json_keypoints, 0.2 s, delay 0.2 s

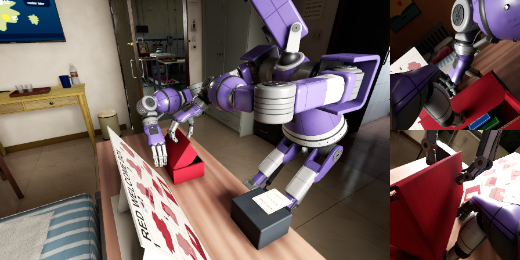R 612 -122 810, 0 0 -100, 3 100 0, 84, tips 15 -3 125, 21 96 125, 4 96 125, -13 97 122. L 529 -87 903, 13 0 -99, -99 4 -13, 42, tips 15 -18 124, 21 -75 125, 4 -75 125, -12 -76 122. Base. Camera 762 561 1254, -37 -82 -43, -91 42 -2
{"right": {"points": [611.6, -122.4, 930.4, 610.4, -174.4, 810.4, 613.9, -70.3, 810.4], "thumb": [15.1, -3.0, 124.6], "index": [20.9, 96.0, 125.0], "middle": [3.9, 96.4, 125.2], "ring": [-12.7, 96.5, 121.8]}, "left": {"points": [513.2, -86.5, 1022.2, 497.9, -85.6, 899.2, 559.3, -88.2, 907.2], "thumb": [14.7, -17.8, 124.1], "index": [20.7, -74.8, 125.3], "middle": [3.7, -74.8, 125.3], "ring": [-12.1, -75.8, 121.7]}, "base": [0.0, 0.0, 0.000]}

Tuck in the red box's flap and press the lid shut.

{"right": {"points": [610.8, -121.9, 930.7, 610.0, -174.3, 810.7, 612.9, -69.4, 810.8], "thumb": [15.4, -3.2, 124.4], "index": [22.8, 98.0, 126.0], "middle": [3.9, 96.8, 125.2], "ring": [-12.6, 96.3, 121.6]}, "left": {"points": [475.0, -85.2, 994.4, 490.9, -85.6, 872.2, 543.8, -87.4, 892.2], "thumb": [15.6, -23.2, 124.1], "index": [20.7, -74.0, 125.3], "middle": [3.6, -74.3, 125.3], "ring": [-12.1, -75.6, 121.7]}, "base": [0.0, 0.1, 0.000]}
